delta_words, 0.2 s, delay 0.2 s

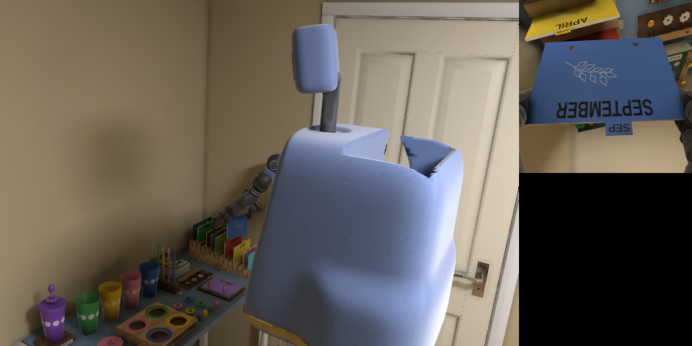R -71 779 2034, -48 84 25, -68 -18 -72, 146, tips 0 -84 175, 15 75 177, -15 93 176. Base. Camera 1034, 2 26 97, 100 -6 0

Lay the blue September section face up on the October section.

R left 8 down 16 near 53 tipnear 22 cw 18 tipright 7 close 14t500513504i500481502m500500500 B500500500
